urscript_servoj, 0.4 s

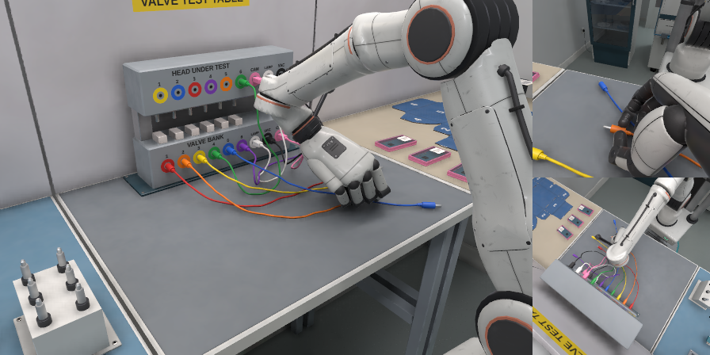R joints -2 27 94 -69 122 150, 510 -141 857, 5 -50 -86, -99 -11 0, 0, tips 24 52 154, 26 79 156, 9 61 95, -14 58 86, -30 57 77. Torso joints 357. Base. Camera -83 460 1312, 77 -45 -45, -50 -87 1
servoj([-0.0331, 0.4628, 1.6383, -1.1961, 2.1244, 2.6141])
rq_move(255)
set_thumb([0.024, 0.052, 0.154])
set_index([0.026, 0.079, 0.156])
set_middle([0.009, 0.061, 0.095])
set_ring([-0.014, 0.058, 0.086])
set_little([-0.030, 0.057, 0.077])
set_torso([0.357])
set_base([0.000, 0.000, 0.0000])

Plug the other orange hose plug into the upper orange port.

servoj([-0.1010, 0.3775, 1.6551, -1.2989, 2.2158, 2.4774])
set_thumb([0.025, 0.055, 0.153])
set_index([0.027, 0.075, 0.154])
set_middle([0.009, 0.063, 0.090])
set_ring([-0.014, 0.060, 0.081])
set_little([-0.030, 0.059, 0.073])
